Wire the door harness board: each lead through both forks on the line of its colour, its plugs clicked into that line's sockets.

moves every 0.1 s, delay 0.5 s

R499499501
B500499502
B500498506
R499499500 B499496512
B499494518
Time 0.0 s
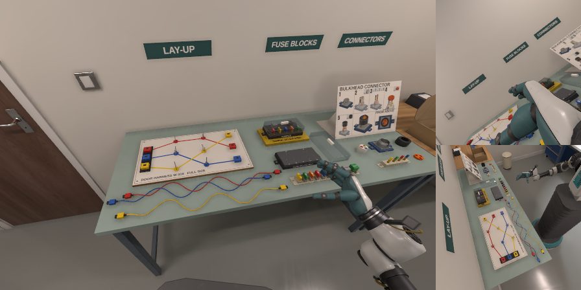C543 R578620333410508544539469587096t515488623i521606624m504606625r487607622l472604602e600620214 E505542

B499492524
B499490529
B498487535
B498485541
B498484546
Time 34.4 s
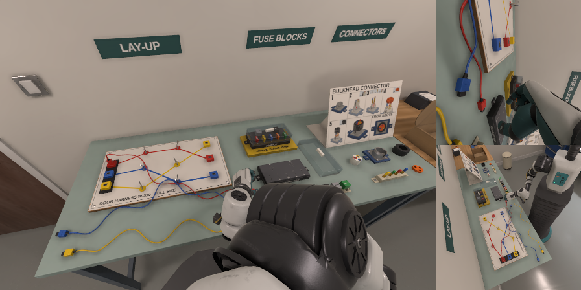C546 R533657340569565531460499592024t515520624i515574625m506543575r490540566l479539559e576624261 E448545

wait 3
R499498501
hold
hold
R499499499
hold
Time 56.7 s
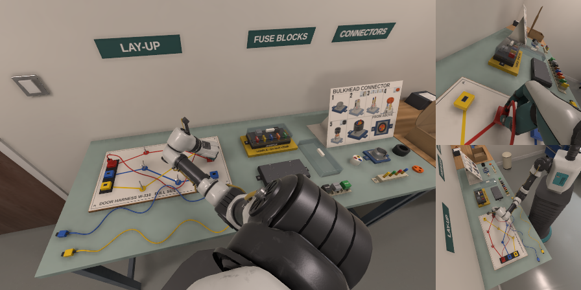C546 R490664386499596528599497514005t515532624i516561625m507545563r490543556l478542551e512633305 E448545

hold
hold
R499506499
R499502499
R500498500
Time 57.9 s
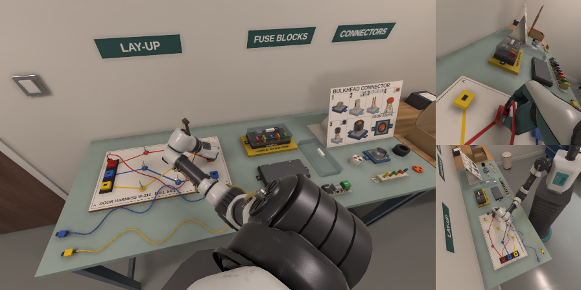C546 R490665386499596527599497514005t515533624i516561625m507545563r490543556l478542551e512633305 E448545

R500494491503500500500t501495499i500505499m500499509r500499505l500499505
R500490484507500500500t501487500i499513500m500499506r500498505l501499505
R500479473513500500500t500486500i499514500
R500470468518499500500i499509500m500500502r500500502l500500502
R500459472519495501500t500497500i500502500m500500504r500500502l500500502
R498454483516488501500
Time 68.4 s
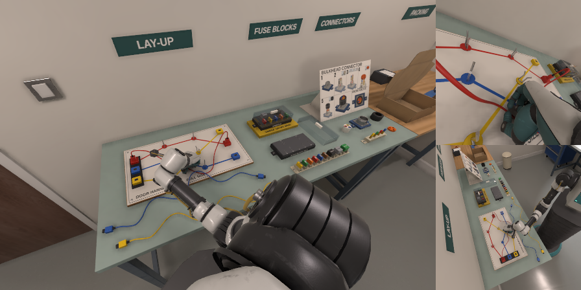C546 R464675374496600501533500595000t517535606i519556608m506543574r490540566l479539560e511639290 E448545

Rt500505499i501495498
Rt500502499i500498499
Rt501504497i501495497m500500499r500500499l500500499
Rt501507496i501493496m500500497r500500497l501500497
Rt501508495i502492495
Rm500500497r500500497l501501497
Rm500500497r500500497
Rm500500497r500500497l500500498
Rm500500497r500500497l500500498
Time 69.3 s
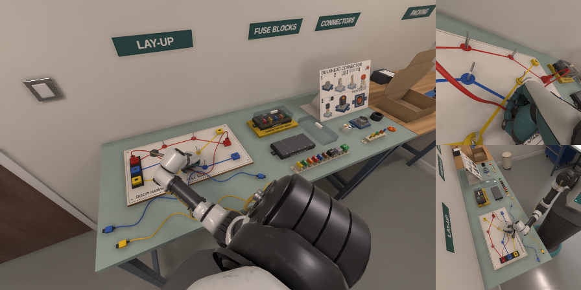C546 R464675374496600501533500595000t517538607i519552608m506543574r490540565l478539559e511639290 E448545

Rm500500497r500500497l500500498
R499499499m500500497l500501498
R499492498500499499500m500500497r500501498l500501498
R498483497500498499500l500501498
R497469496500495500500m500501498
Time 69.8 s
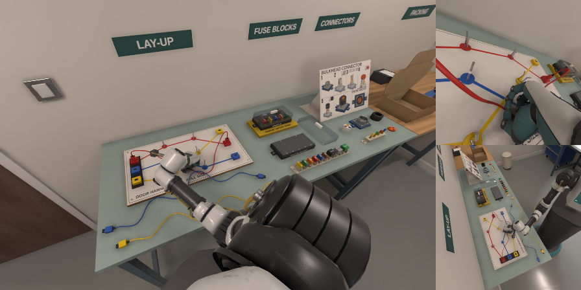C546 R464675374496600501533500595000t519538607i523552608m507543569r490540561l479540555e511639290 E448545

R496459495500492501500r499501499l500501499
R494453495500487500500m500501499
R490453495500482500500m500501499r500501499
R487456496500477500500r500502499
R485462496500474500500
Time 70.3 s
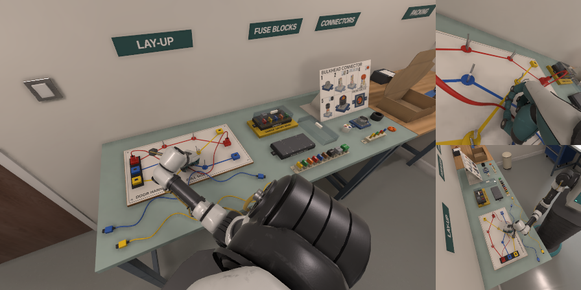C546 R464671373497600501531500595000t519538607i523552608m507543564r490541557l478541552e511639290 E448545

R487469497500476500500
R490476498500482500500
R494485498500489500500
hold
hold
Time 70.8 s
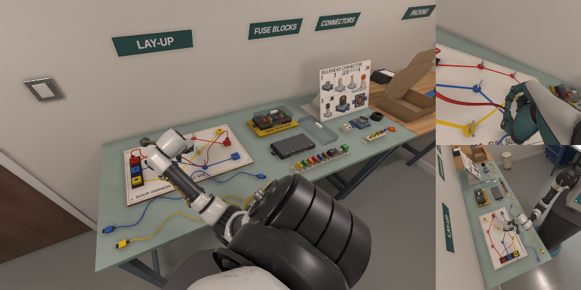C546 R460650371496600500502500600000t519538607i523552608m506545562r490543556l478542551e510638293 E448545

hold
hold
hold
R495499508500498500500
R489500518500495500500
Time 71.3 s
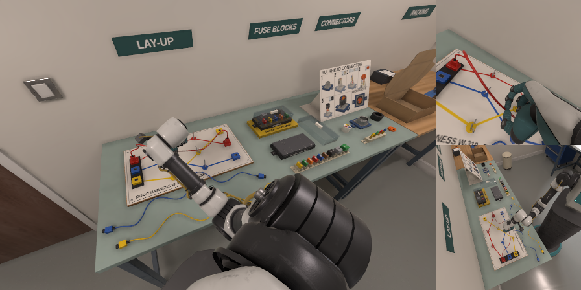C546 R456642370497600499479500598000t519538607i523552608m506545562r490543556l478542551e510636298 E448545

R481501531500492500500
R476502540500489500500
R473502545501488500500
R473502545501488500500
R473502544501488501500
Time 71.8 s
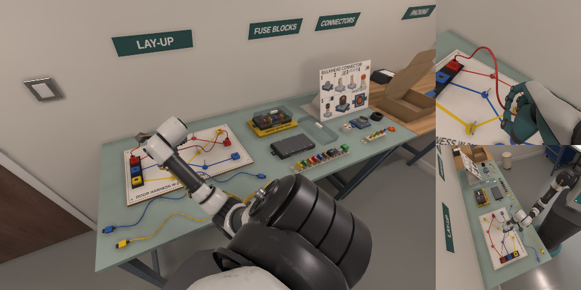C546 R455642373497600499478500598000t519538607i523552608m506545562r490543556l478542551e510636299 E448545

R474502543501488501500
R478508539501489501500
R481516533501491500500
R487526522501495500500
R492530513
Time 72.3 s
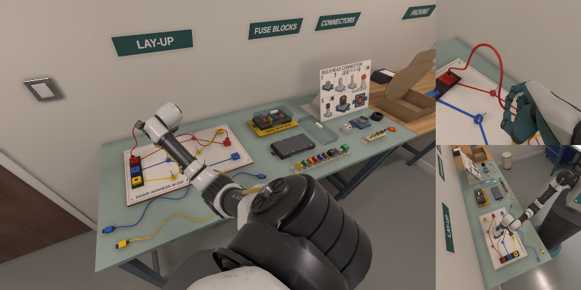C546 R443644393498600498460501592000t519538607i523552608m506545562r490543556l478542551e502626312 E448545

R497528505
R498519502
R499510500
hold
hold
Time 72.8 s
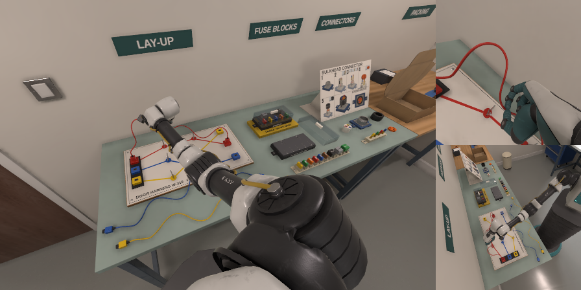C546 R434653410498600498447501585000t519538607i523552608m506545562r490543556l478542551e491612322 E448545

hold
hold
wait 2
R500497497
hold
hold
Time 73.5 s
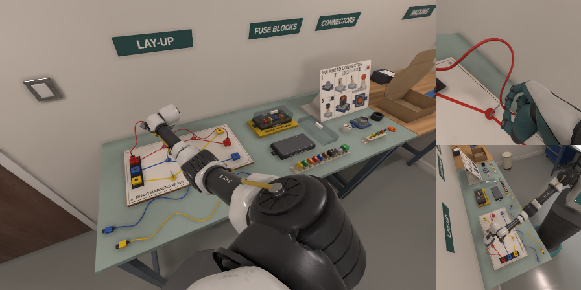C546 R433661411497600499447500585000t519538607i523552608m506545562r490543556l478542551e488610323 E448545

hold
R503500497
R505503495
R506508494
R506512494
R503515496
R501517498
R500516500
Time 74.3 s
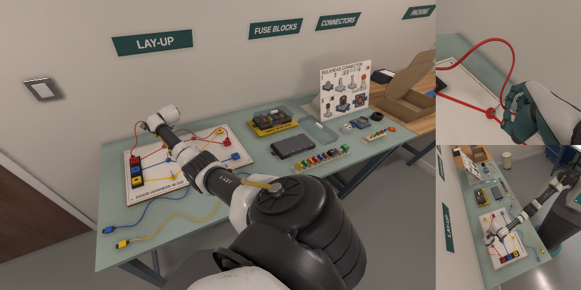C546 R434661411497600499447500585000t519538607i523552608m506545562r490543556l478542551e489610322 E448545

R500515501
R500513500
R500509500
hold
hold
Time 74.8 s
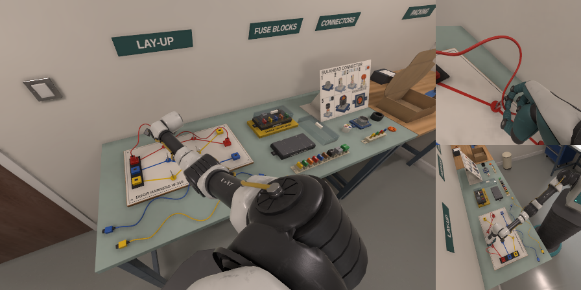C546 R435668410497600498447500585000t519538607i523552608m506545562r490543556l478542551e490613321 E448545

R500497498
hold
hold
hold
Rt499507496i498494496m500500501
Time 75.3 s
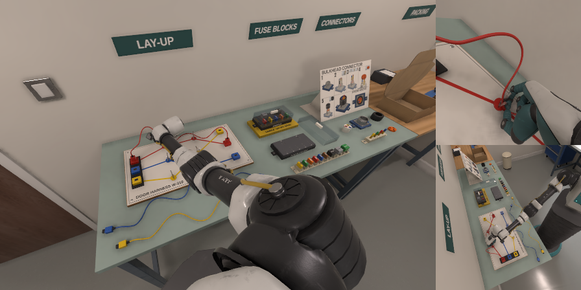C546 R435674411497600498447500585000t519538607i523552608m506545562r490543556l478542551e488610322 E448545

Rt498499499i497501498m500499504r500499502l500499501
Rt498487501i495516500m500500507r500498507l501498505
Rt498482500i496523500m500499509r500498506
Ri497520500m500499508l500499504
Rt499491500r500500502
Rt500497500i499503500r500500502l500500502
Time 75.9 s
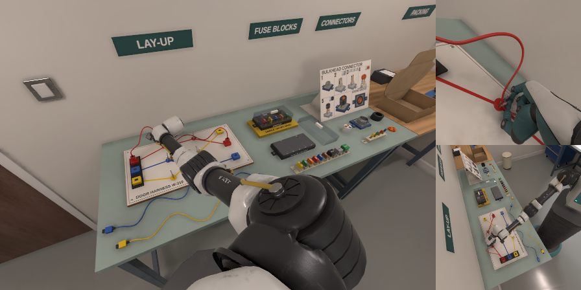C546 R435674410497600499447500585000t519538607i522552608m506545563r490543556l478542551e488610322 E448545

Rr500500502
Rr500500502l501500502
hold
Rr500499501
Rr500499501l500499501
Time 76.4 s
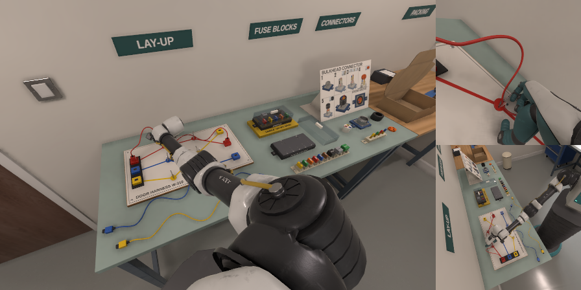C546 R435674410497600499447500585025t516519607i517575607m506543574r490541563l478540557e488610322 E448545

hold
Rt500501500i500498500
R501489499t500502499i501497499m500500499
R501478499t500501500i500499500m499500500
R502463499
R504453499499499500500
R517451503496498500500
R533458508492497499500m501500500
R550469512489496500500
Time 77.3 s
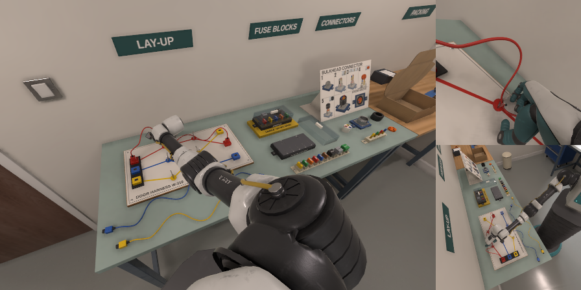C546 R435672411497600499447500585023t517520606i517574607m506543574r490540566l478539560e488610322 E448545

R559478514487494501500
R566483513487493503500
R567483510487493505500
R566483507489494509500
R567482506490494512500
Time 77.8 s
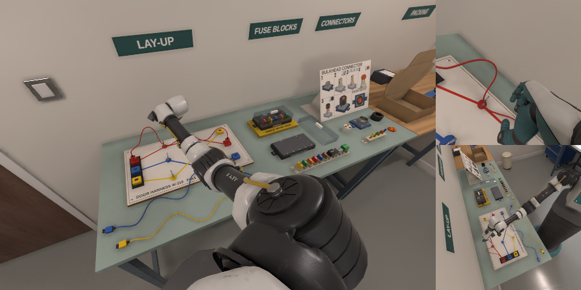C546 R444652413498600492445506583024t516520607i516574608m506543574r490540566l478539560e495611326 E448545

R568482505493494515500
R566482504496494518500
R557484502499495518500
R543486501500497515500
R524491498501498509500
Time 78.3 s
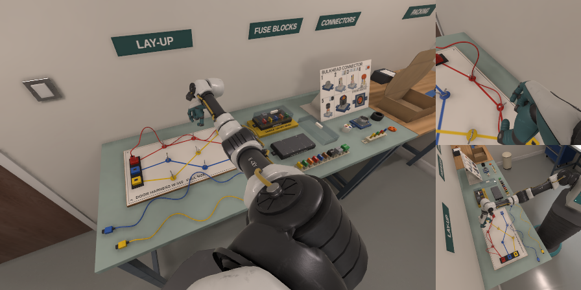C546 R475644418492595471435517574024t517520607i516574608m507543574r490540566l478539560e517602337 E448545

R508495497501499504500
hold
hold
hold
hold
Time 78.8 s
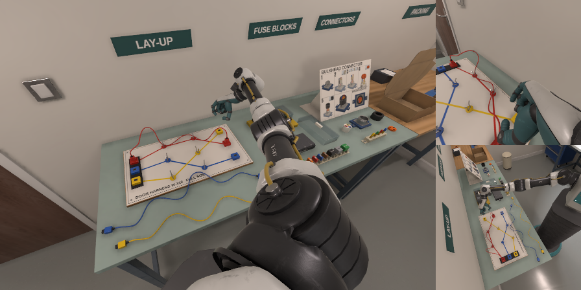C546 R502637421470589465426501568024t517520607i516574608m507543574r490540566l478539560e536589342 E448545

hold
R499498494
R499498493
hold
R500497496500500500500
R500497497
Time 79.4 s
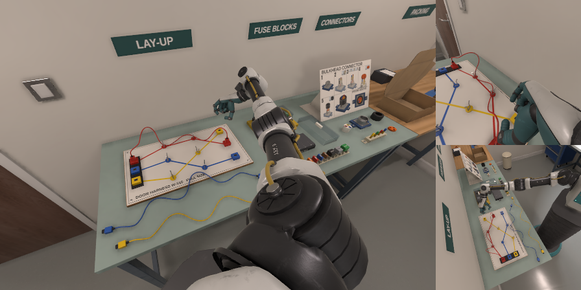C546 R503637421469589466426500567024t517520607i516574608m507543574r490540566l478539560e538588343 E448545

hold
B500501500
B501508498
B503519494
B505531490
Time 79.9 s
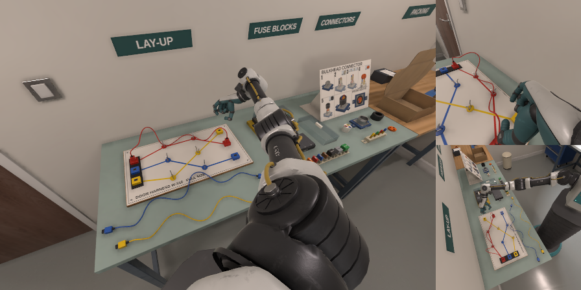C546 R503637420469588465426500567024t517520607i516574608m507543574r490540566l478539560e540589342 E448545

B506542487
B508550485
R499496492 B509557483
B510563481
B510565480
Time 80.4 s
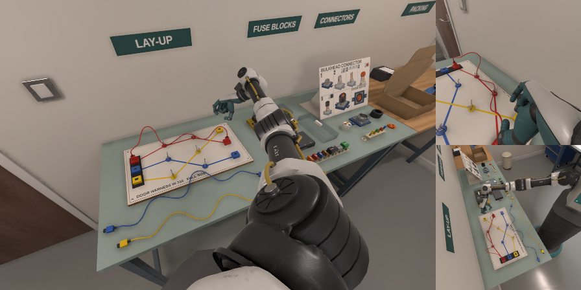C547 R502637419468588465426500567024t517520607i516574608m507543574r490540566l478539560e538588341 E448545

B511565480
B510563481
B509560482
R500499499 B508554484
B507545486
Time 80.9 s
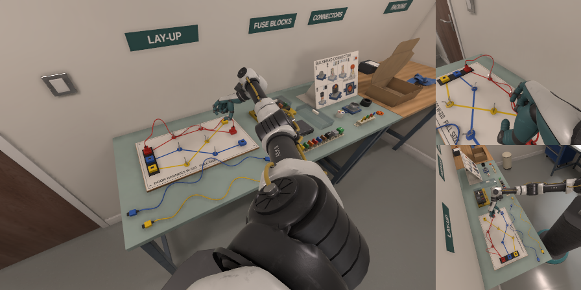C546 R502637420469588465426500567024t517520607i516574608m507543574r490540566l478539560e542589344 E448545

B506535489
B504523493
B502511497
R502500500
hold
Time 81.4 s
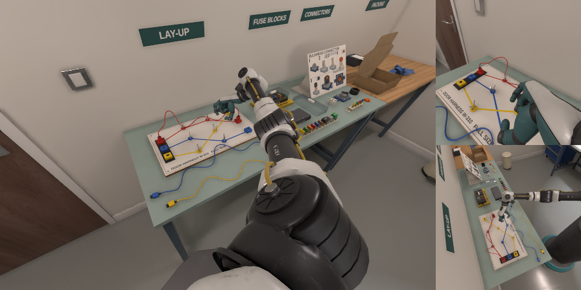C546 R503636421469589466426500567024t517520607i516574608m507543574r490540566l478539560e541588345 E448545

hold
hold
hold
hold
hold
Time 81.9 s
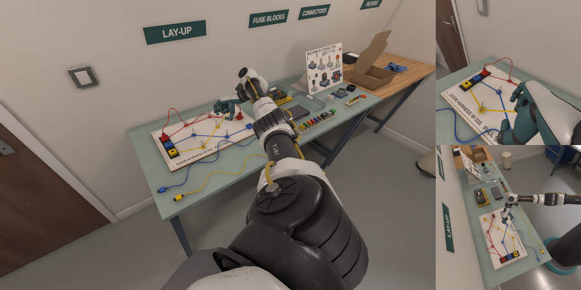C546 R504637421469588465426500567024t517520607i516574608m507543574r490540566l478539560e539588343 E448545

hold
hold
Rt500499501i499502503
Rt501493510i498509512
Rt502484516i498521516
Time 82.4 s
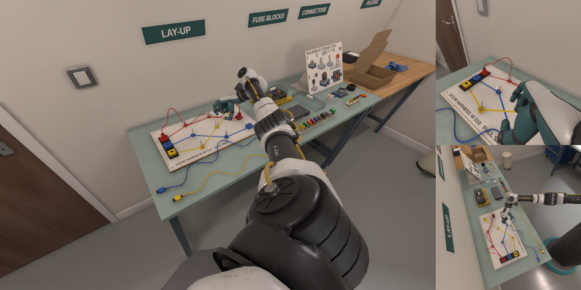C546 R503637420469589465426500567024t517520607i516574608m507543574r490540566l478539560e539589342 E448545

Rt499475514i500526511
Rt498476506i502516504
Rt498486500i501505500
Rt499495499i500503499
Rt499497499i500503499
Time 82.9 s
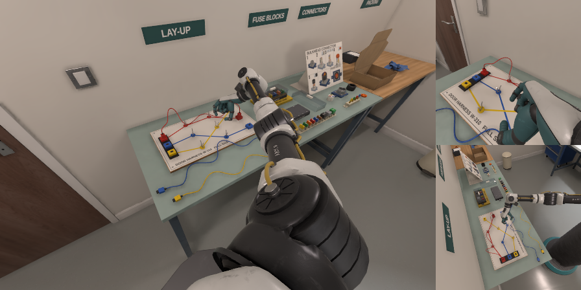C546 R503637420469588465426500567032t517516614i514582617m507543574r490540566l478539560e539588342 E448545

hold
hold
R489502492500503495500t500508501i500496501
R477508487499505490500t500517502i500489502
R467513479499507489500t500516501i500487501
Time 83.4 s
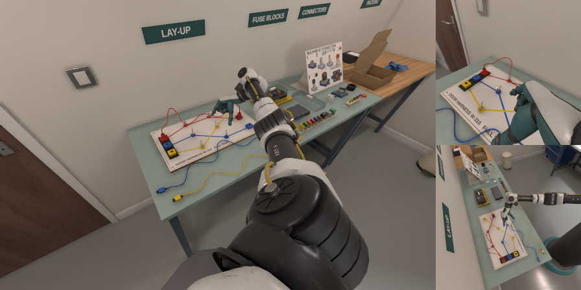C546 R503637420469588465426500567069t515490623i515603624m507543574r490540566l478539560e539588342 E448545

R462514475500508490500t500512500i500487500
R460515469500508492500t500511500i500489500
R458516463501508496500t500513500i500488500
R459515457501508500500t500507500i500488500
R461515451501508503500t500503500i500495500
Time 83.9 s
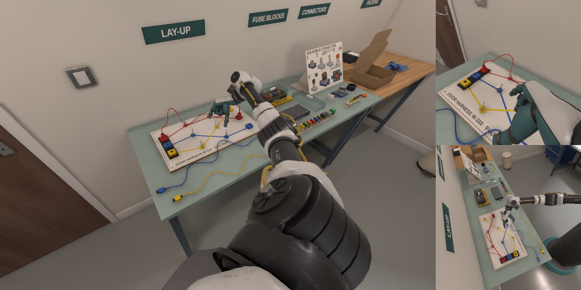C546 R497639418475591466429507570055t515500625i515597626m507543574r490540566l478539560e542593340 E448545

R464514448500507506500t500502500i500495500
R467514447499507508500
R470513446498506510500t500503500
R473513444497506512500t500504499i500495499m500500499
R476513442496506514500t500502500i499500500m499500500
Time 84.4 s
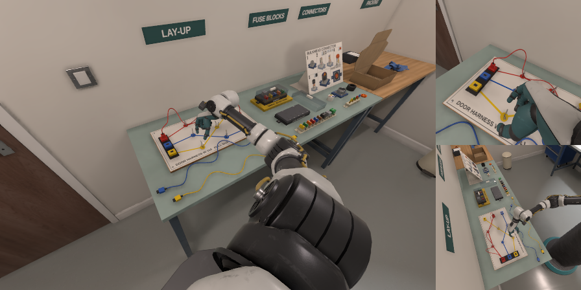C546 R478648401478593470440511579029t515516625i515577625m507543574r490540566l478539560e549605331 E448545

R479514441495506516500i500501500
R482516443495506516500m500500501
R485521449495505514500
R489523463496504510500
R494523481498502506500
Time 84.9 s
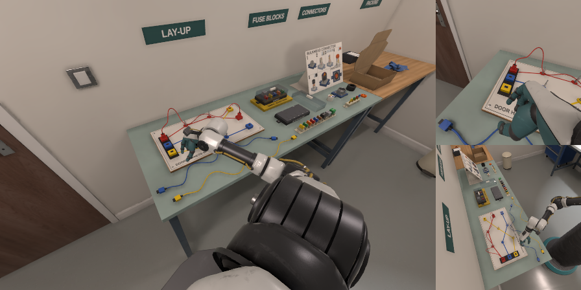C546 R462655374460587472448504586023t515520624i515572625m506543574r490540566l478539560e556617317 E448545

R498518494
R499509500
hold
hold
hold
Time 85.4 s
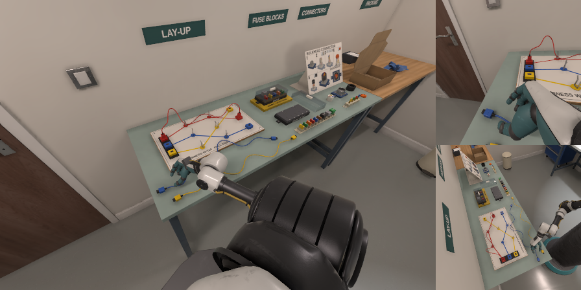C546 R454664351439574470456500590024t515520625i515574625m506543575r490540566l478539560e557631294 E448545

hold
hold
R499499501
R499500503
hold
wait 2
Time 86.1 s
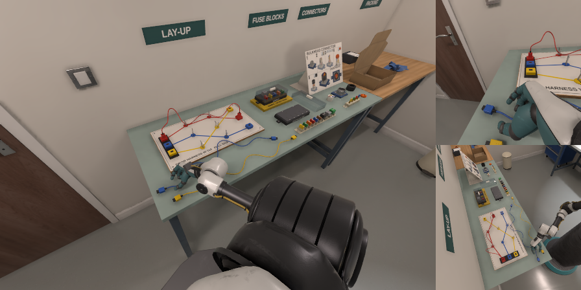C546 R453668351438573470456500590024t515520625i515574625m506543575r490540566l478539560e556633290 E448545

R493500497t500502500
R487501494500501499500t500506499i500495499m500500499r500500499l500500499
R479502491t500504500i500496500r500501500l501500500
R474503489500502500500t500504500i500497500
R477507490t500500501r500500501
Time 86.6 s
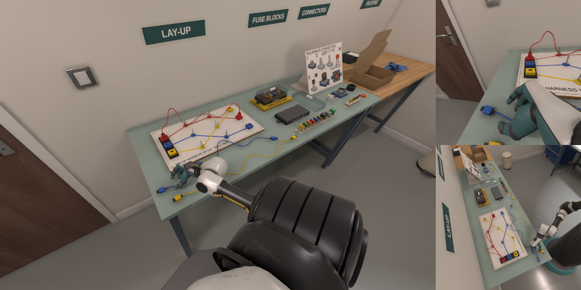C546 R453668351438573470456500590024t515520625i515574625m506543575r490540566l478539560e555632291 E448545

R483510492t500504499i500496499r500500499
R491509496t500499500i500499500m500500501r500499500
R495507498
R498504499
hold
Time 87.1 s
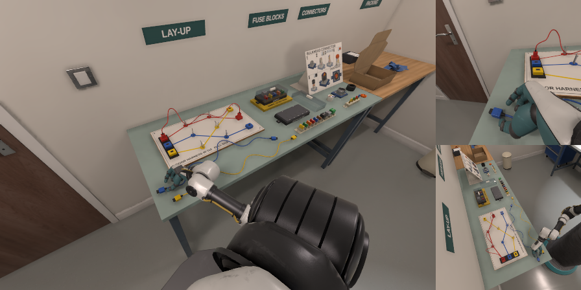C546 R445670348438573471458500591017t515525624i515570625m506543574r490541566l479539559e546638285 E448545

Rr500501500
hold
hold
Rt499504500i500496500
hold
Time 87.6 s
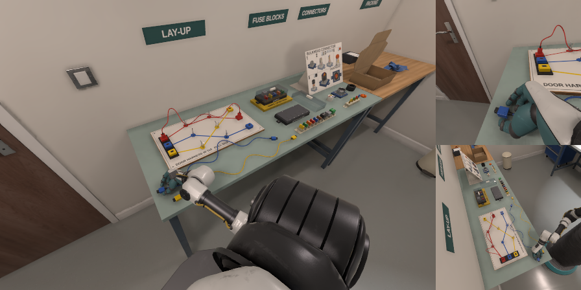C546 R442674347438573471458500591017t516525624i516570625m506543574r490540566l479539560e539640281 E448545

Rt499505500
Rt499505500i500496500
Rt499505500
Rt499505500i500496500
Rt498505500i500496500
Rt499507498i500494498m500500499
Rt500518493i502483494m500500497r500500497l500500498
Rt502528487i505473488l500500497
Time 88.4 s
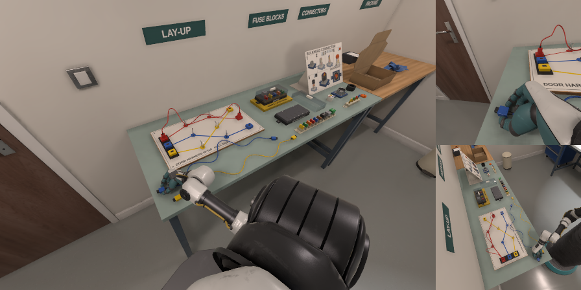C546 R442674347438573471458500591010t517529625i516565625m506543574r490540566l479539560e539640281 E448545

Rt502530487i505472487m500500497r500500497
Ri505471487m500500497r500500497l501501497
Rm500500497r500500497
Rt501522492i502477491m500500497r500500497l501501498
Rt501517494i501482493m500500497r500500497l500500498
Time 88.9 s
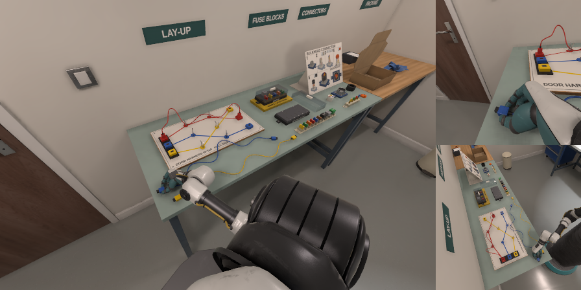C546 R442674347438573471458500591005t517533625i515563625m506543573r490541565l479539559e539640281 E448545

Rt500512496i501486496m500500497l500500498
R500498499t501518494i503482494m500500497r500501497l500500498
R500488499t502521492i504479492m500500497l500501498
R499475499t501519493i503481493r499501498
R499458500t501513496i502486496m500501498r499501499
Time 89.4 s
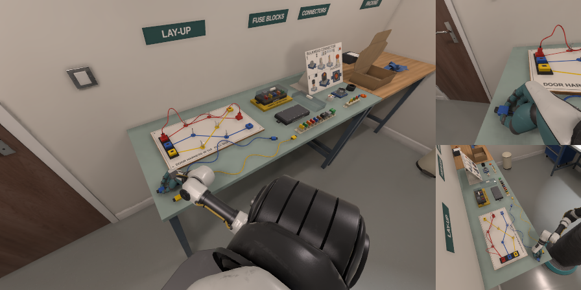C546 R442674347438573471458500591004t516534624i516562625m507543568r490540560l480540555e539640281 E448545

R499448501501499500500l500501499
R498444507506496498500t501515495i503485495m500501499r500502499
R496448514512492497500t501518494i503481493
R495463521517487495500t502521492i504479491
R495478524520485494500t501514496i502486495
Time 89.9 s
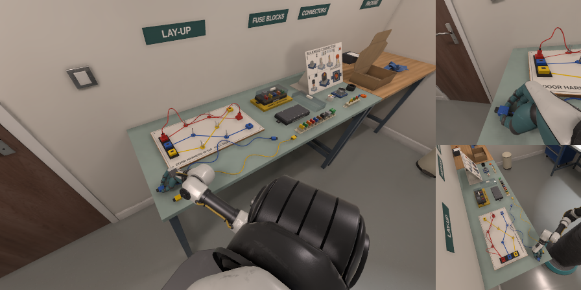C546 R442670347438573471458500591005t516533624i516562625m507544564r490541557l479541551e540640282 E448545

R495487525522484494500
R495490525523484495500t501515495i500485495
R496491525522484494500t502519494i502482494
R496492524522484494500t502522492i503480492
R496491524522484494500t502525490i504477490
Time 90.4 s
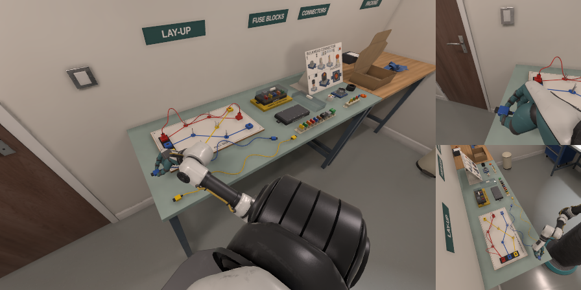C546 R441646352444579476449489585005t516533624i516562625m507545562r490543556l478542551e542636295 E448545

R496492524522484494500t503527489i505474489
R496492525523484494500t504530487i506471487
R496492524523484494500
R497492524522484494500t503529487
R497493524522484494500t502526489i505474489
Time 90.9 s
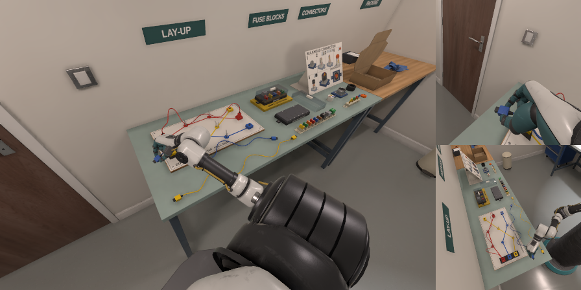C546 R440642365457590495426468559005t516533624i515562625m507545562r490543556l478542551e539631306 E448545

R497493524522484494500t502528488i505473488
R497493524523484494500t502526489i505474489
R497492524523483494500t501523491i504477491
R497493523523483494500t501520493i504479492
R497493524523484494500t500513496i502486496
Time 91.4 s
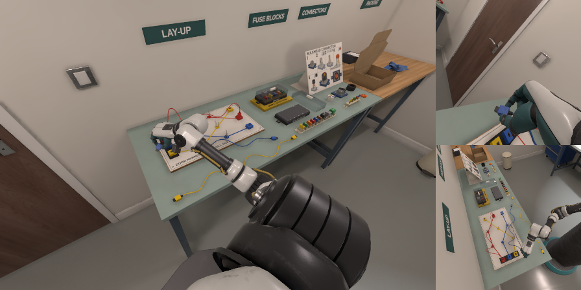C546 R438639379464591519411461522005t517533624i515562625m507545562r490543556l478542551e534627315 E448545

R498493524522484494500
R498492525522484494500
R499493524522484494500
R499494519519487495500
R499495514514490496500
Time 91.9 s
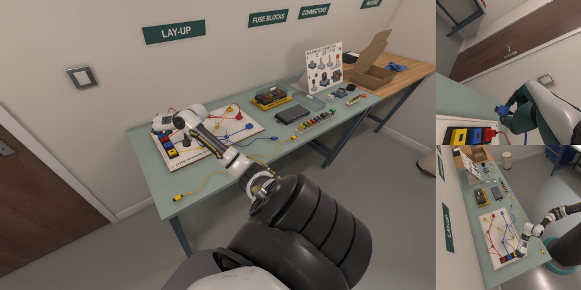C546 R437636393464583543407470481005t517533624i515562625m507545562r490543556l478542551e528622322 E448545

R499496507508494498500
hold
hold
hold
hold
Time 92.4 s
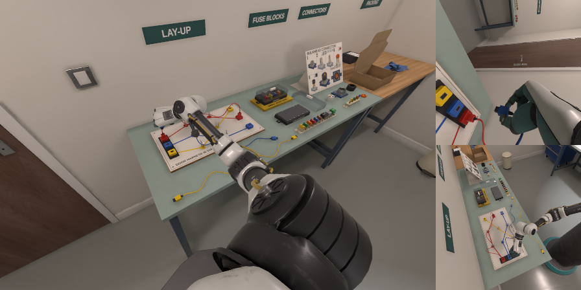C546 R436633405458568561414491450006t517533624i515563625m507545562r490543556l478542551e522616327 E448545

R501498498
R501498497
hold
hold
hold
R500498497
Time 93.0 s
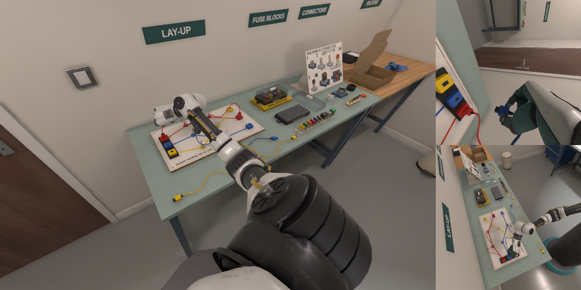C546 R435633408456564563416496445006t517533624i515563625m507545562r490543556l478542551e520615328 E448545

R497498495 B501498498
R494498491500499500500 B503497495
R491498489500498500500 B505495492
R488499485500498500500 B506493489
R484499482500497500500 B507491487
R483499479500497500500 B508491485
R481497476500496500500 B509490484
